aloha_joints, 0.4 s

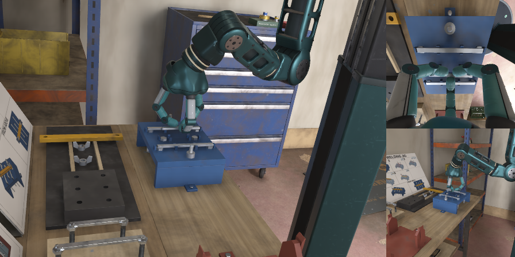R joints -51 -6 123 -31 -91 -134, 307 185 86, 0 0 -100, -100 6 0, 12, tips 0 -14 136, 12 7 136, -13 8 136. Torso joints 737. Base. Camera 213 987 442, 7 -91 -40, -98 -14 13
[-0.882, -0.109, 2.153, -0.548, -1.587, -2.340, 0.08, 0.000, -0.014, 0.136, 0.012, 0.007, 0.136, -0.013, 0.008, 0.136, 0.737, 0.000, 0.000, 0.000]

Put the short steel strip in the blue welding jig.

[-0.881, -0.124, 2.132, -0.546, -1.548, -2.317, 0.05, 0.000, -0.013, 0.136, 0.010, 0.006, 0.134, -0.010, 0.006, 0.135, 0.737, 0.000, 0.000, 0.000]
